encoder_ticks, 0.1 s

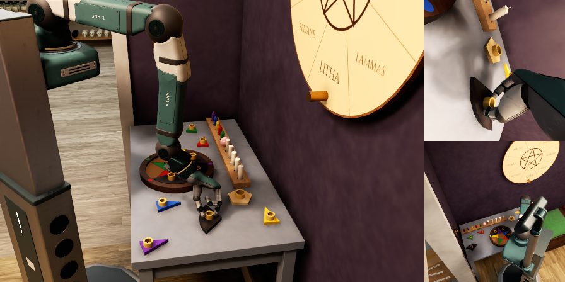R joints 68 86 100 -49 -43, 223 -439 28, -30 -35 -89, 82 -57 -5, 10, tips 15 30 124, 16 66 125, 7 44 73. Torso joints 895. Base. Camera -519 -1061 782, 68 57 -46, 64 -77 1
2824,3031,3189,1489,1556,10,15,30,124,16,66,125,7,44,73,895,0,0,2048

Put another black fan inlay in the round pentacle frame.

2825,3031,3190,1489,1555,0,16,37,122,16,59,124,7,44,70,895,0,0,2048
